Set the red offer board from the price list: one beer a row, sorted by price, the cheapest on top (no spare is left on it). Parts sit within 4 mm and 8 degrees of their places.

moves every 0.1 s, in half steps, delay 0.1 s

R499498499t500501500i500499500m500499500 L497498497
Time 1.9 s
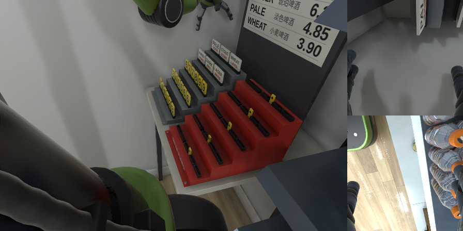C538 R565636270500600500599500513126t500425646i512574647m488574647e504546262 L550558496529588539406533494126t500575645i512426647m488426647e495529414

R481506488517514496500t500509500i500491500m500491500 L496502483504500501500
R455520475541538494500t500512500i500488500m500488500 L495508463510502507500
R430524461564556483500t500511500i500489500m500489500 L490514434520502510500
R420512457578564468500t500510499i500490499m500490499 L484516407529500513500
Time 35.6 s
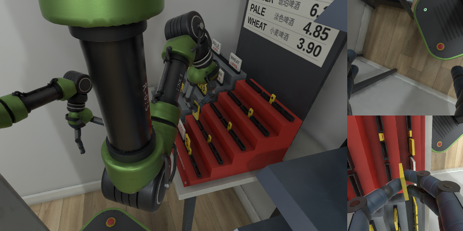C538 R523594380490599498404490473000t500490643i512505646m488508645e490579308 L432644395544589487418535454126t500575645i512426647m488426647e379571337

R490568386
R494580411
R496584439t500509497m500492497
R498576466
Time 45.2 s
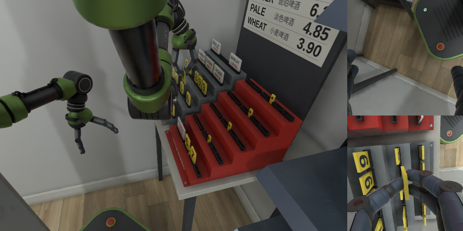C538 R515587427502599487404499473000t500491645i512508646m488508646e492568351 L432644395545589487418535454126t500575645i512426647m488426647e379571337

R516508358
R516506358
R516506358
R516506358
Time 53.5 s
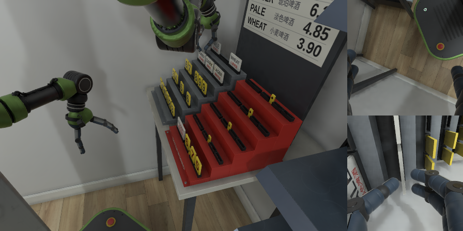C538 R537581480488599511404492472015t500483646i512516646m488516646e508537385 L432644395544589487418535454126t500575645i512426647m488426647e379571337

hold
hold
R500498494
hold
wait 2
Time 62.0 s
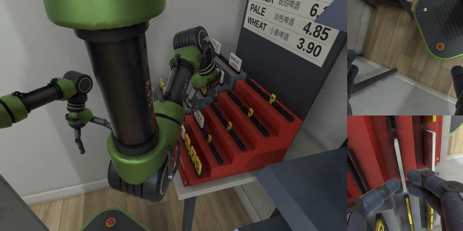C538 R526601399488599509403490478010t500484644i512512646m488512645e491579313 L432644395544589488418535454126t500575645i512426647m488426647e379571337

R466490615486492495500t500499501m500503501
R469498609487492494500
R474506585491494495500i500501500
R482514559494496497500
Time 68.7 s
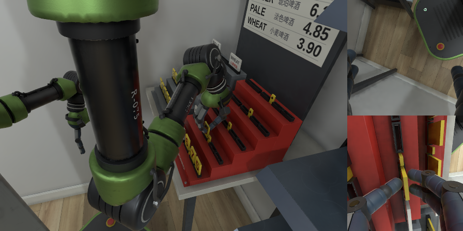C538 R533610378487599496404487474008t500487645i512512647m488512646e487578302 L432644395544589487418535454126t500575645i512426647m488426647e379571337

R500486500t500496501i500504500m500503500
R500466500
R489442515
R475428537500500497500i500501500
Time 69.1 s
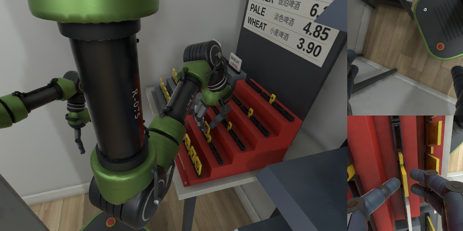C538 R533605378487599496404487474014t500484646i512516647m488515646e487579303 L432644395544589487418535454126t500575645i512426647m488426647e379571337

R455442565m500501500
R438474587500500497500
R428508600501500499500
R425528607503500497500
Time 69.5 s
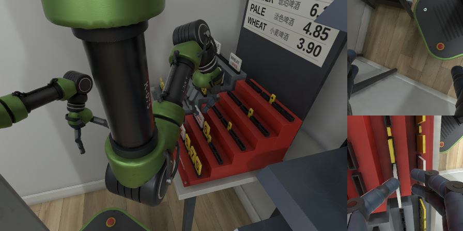C538 R525599388489599496404489474015t500483646i512516647m488516646e491579311 L432644395544589488418535454126t500575645i512426647m488426647e379571337

R425538607
R425540607503500497500
R430540598
R438536589503498497500
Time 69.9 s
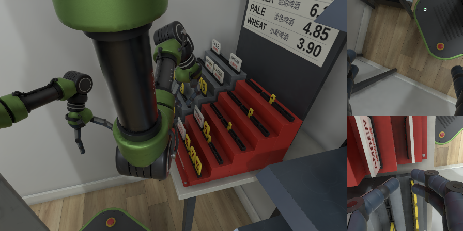C538 R513605407491600497404491474015t500483646i512516647m488516646e492578322 L432644395544589487418535454126t500575645i512426647m488426647e379571337

R451534569
R466532547
R480526525
hold
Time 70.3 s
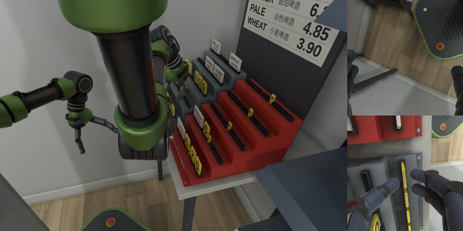C538 R505611418493600497404492473015t500483646i512516647m488516646e491576331 L432644395544589487418535454126t500575645i512426647m488426647e379571337

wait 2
R500500497
hold
R500504497
R500520497
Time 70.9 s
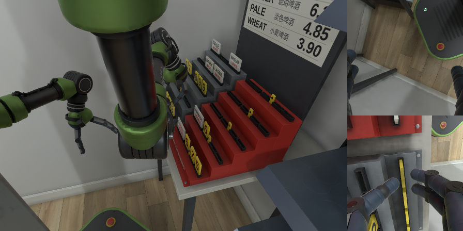C538 R504612419492600498404492473015t500483646i512516647m488516646e490576332 L432644395544589487418535454126t500575645i512426647m488426647e379571337

R500536497t500501500
R501542499t500505498i500497499m500497499
R501534499t500501500i500499500m500500501
R501522499t500505498i500496499m500496499
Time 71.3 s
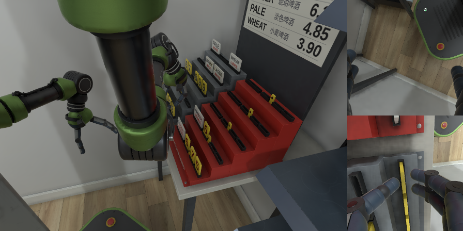C538 R504617419492600497404492473014t500484645i512516646m488516646e490576331 L432644395544589487418535454126t500575645i512426647m488426647e379571337

Rt500509496i500492497m500493497
Rt500499501i500500501m500499500
Rt500501502i500498501m500498501
Rt500497502i500501501m500502501
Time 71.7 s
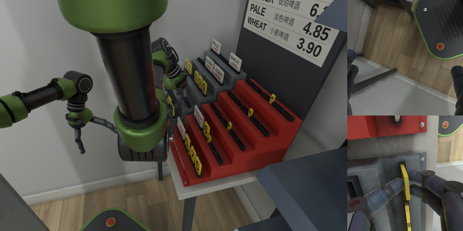C538 R505620419492600497404492473003t500490643i512511645m488511645e490576330 L432644395544589487418535454126t500575645i512426647m488426647e379571337

Rt500506497i500494498m500495498
Rt500513494i500490496m500490496
Rt500503501i500496501m500497501
Rt500499501i500500501m500501501
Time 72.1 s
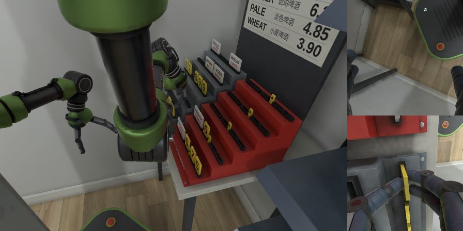C538 R505620419492600498404492473001t500492643i512509645m488509645e490576330 L432644395544589487418535454126t500575645i512426647m488426647e379571337

Rt500504498i500496498m500497499
Rt500510494i500491495m500492496
R501494499t500511494
R501474499t500511495i500490496m500491496
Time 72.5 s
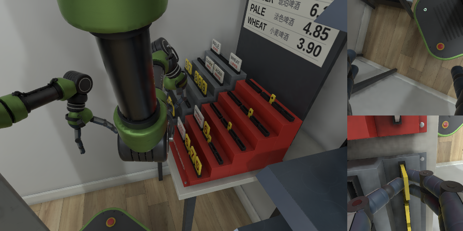C538 R505620419492600498404492473001t500491644i512509646m488509646e490576330 L432644395544589487418535454126t500575645i512426647m488426647e379571337

R503450494
R513428474
R527420446i500490496
R547428416
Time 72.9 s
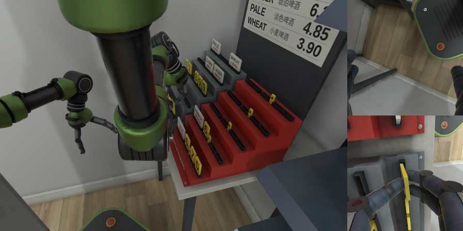C538 R505614418492600498404492473000t500492643i512509646m488509645e491576331 L432644395544589487418535454126t500575645i512426647m488426647e379571337

R558444394499502501500
R565454384
R566458379499500501500
R566458379499500501500
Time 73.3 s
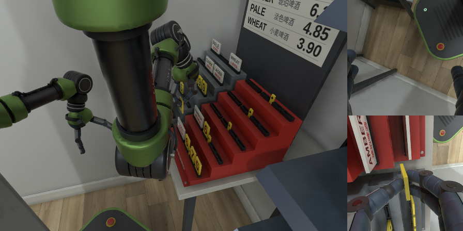C538 R514603403491600498404491474000t500492644i512509646m488509645e492578320 L432644395544589487418535454126t500575645i512426647m488426647e379571337

R566458379
R566458379499500501500
R566462379
R565470381
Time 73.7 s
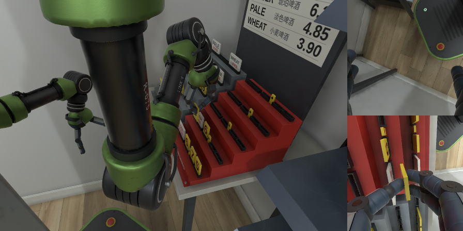C538 R525596383490599498404490474000t500492644i512509646m488509645e490579307 L432644395544589487418535454126t500575645i512426647m488426647e379571337

R558488391497500500500
R542526424
R521560459
R506572487
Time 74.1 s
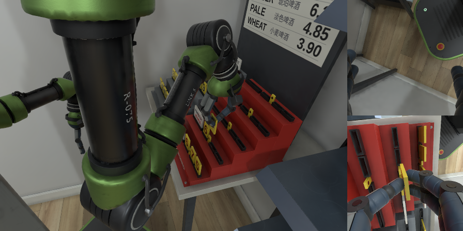C538 R536595364489599497404489474000t500492644i512509646m488509645e482578297 L432644395544589488418535454126t500575645i512426647m488426647e379571337

R500562497
R500538500
hold
hold
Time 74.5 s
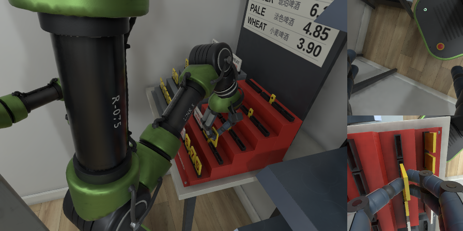C538 R537604364489599497404489474000t500492644i512509646m488509645e480577294 L432644395544589487418535454126t500575645i512426647m488426647e379571337

hold
hold
R500502500
R501506499500502503500
R501510499
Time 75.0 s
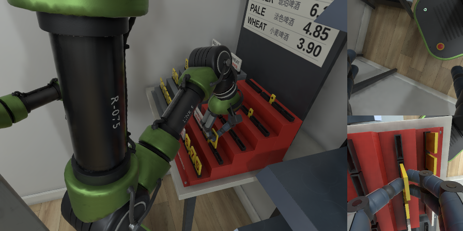C538 R537605364490599497404489474000t500492644i512509646m488509645e480577294 L432644395544589487418535454126t500575645i512426647m488426647e379571337

R501512499
R503514500497502503500
R501514499
R500514500499502501500
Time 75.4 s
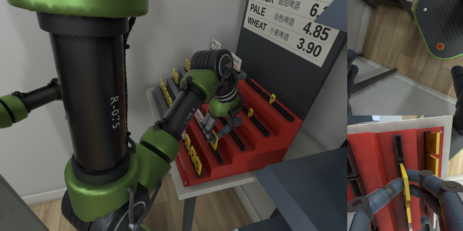C538 R537607363488599496404487475000t500492644i512509646m488509645e480577294 L432644395544589488418535454126t500575645i512426647m488426647e379571337

R500514500
R499512499
hold
hold
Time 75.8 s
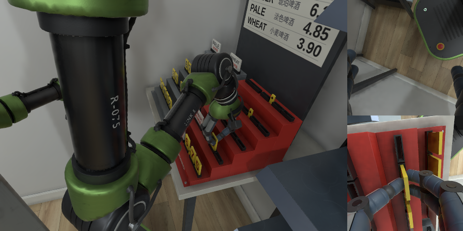C538 R537609364487599496404487476000t500492644i512509646m488509645e480577294 L432644395544589487418535454126t500575645i512426647m488426647e379571337

R500500500
hold
hold
hold
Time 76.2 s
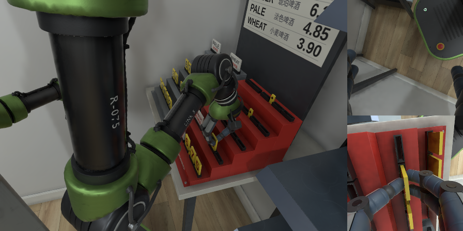C538 R537610364487599496404487476000t500492644i512509646m488509645e480577294 L432644395544589487418535454126t500575645i512426647m488426647e379571337

Rt500508497i500492497m500493497
Rt500503499i500497499m500497499
Rt500499500i500501500m500501500
Rt500498500i500502500m500502500
Rm500502500
